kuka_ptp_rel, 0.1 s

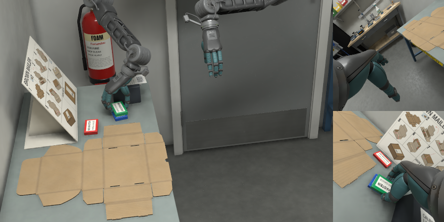R joints 0 34 -32 87 -6 -83 112, 402 -384 851, 0 0 -100, 22 -98 0, 45, tips 15 15 125, 21 75 126, 4 75 125, -13 76 122. L joints 29 15 -67 99 -2 -83 68, 458 -32 1011, 0 0 -100, -100 0 0, 96, tips 15 12 123, 21 -106 124, 4 -106 125, -13 -107 122. Torso joints 591. Base. Camera 2237 -380 1897, -86 9 -51, 13 99 -5

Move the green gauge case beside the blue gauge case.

R: GRIP(31.7)
R: SET_thumb({thumb_x -0.3, thumb_y -14.6, thumb_z 2.1})
R: SET_index({index_x 0.1, index_y 8.7, index_z 1.3})
R: SET_middle({middle_x -0.1, middle_y 5.1, middle_z 1.1})
R: SET_ring({ring_x -0.1, ring_y 1.0, ring_z 0.3})
